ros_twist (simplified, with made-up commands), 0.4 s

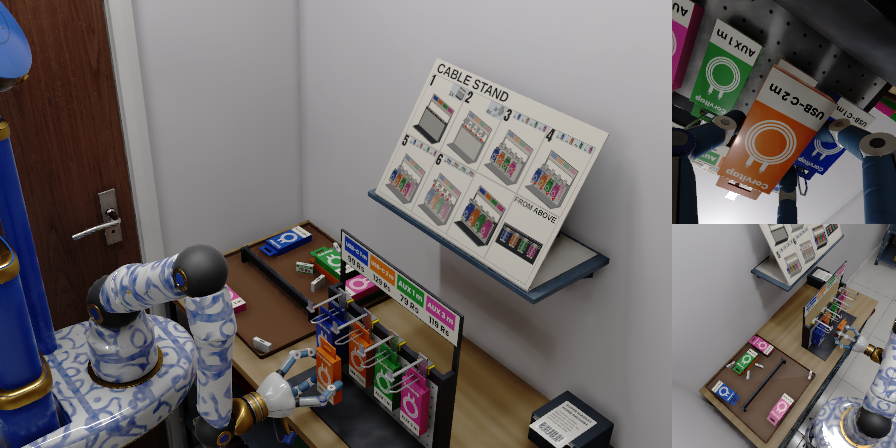R 347 -327 120, 100 -1 1, 1 100 -1, 62, tips 0 -47 147, 28 21 145, -28 21 145. Base. Camera -404 -1342 1290, 51 67 -54, 79 -61 0

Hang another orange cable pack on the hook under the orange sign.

twist: {linear: {x: 0.041, y: 0.002, z: -0.001}, angular: {x: 0.00, y: 0.00, z: 0.00}}
gripper: {position: 0.047}
thumb: {thumb_x: 0.000, thumb_y: 0.000, thumb_z: 0.000}
index: {index_x: 0.000, index_y: 0.000, index_z: 0.000}
middle: {middle_x: 0.000, middle_y: 0.000, middle_z: 0.000}
cmd_vel: {linear: {x: 0.000, y: 0.000}, angular: {z: 0.000}}
